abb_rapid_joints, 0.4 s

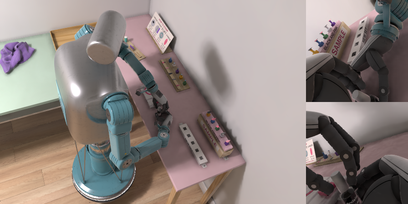R joints -3 13 -15 88 89 -43 -15, 370 -40 817, -13 92 -38, 99 14 0, 20, tips 16 28 124, 24 62 126, 7 63 125. L joints 47 24 -81 110 24 -57 33, 368 -36 861, 4 -5 -100, -59 81 -6, 24, tips 15 -27 124, 24 -66 126, 7 -66 125. Torso joints 366. Base. Camera -157 -846 2213, 30 52 -80, 91 -40 9
T_ROB_R: MoveAbsJ [-3.3,12.6,-14.7,87.7,88.8,-43.4,-14.9], vmax, fine, tool0;
T_ROB_R: g_MoveTo 19.5;
T_ROB_R: Set_thumb [16.1,28.0,124.0];
T_ROB_R: Set_index [24.2,62.2,125.6];
T_ROB_R: Set_middle [6.9,62.9,124.8];
T_ROB_L: MoveAbsJ [47.0,24.3,-80.9,109.9,24.4,-57.3,32.6], vmax, fine, tool0;
T_ROB_L: g_MoveTo 24.2;
T_ROB_L: Set_thumb [15.2,-26.8,124.4];
T_ROB_L: Set_index [24.3,-66.2,125.8];
T_ROB_L: Set_middle [6.6,-65.7,124.9];
Set_torso [365.7];
Set_base [0.0,0.0,0.0];

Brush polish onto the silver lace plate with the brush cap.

T_ROB_R: MoveAbsJ [-3.3,12.6,-14.7,87.6,88.7,-43.4,-14.8], vmax, fine, tool0;
T_ROB_R: g_MoveTo 4.9;
T_ROB_R: Set_thumb [18.5,47.2,117.9];
T_ROB_R: Set_index [21.8,51.2,122.2];
T_ROB_R: Set_middle [6.2,54.7,121.5];
T_ROB_L: MoveAbsJ [65.4,23.7,-94.0,95.7,77.7,-39.7,-25.8], vmax, fine, tool0;
T_ROB_L: g_MoveTo 23.3;
T_ROB_L: Set_thumb [15.6,-27.4,124.4];
T_ROB_L: Set_index [24.2,-66.6,125.8];
T_ROB_L: Set_middle [6.5,-65.8,124.9];
Set_base [-0.2,0.0,0.0];
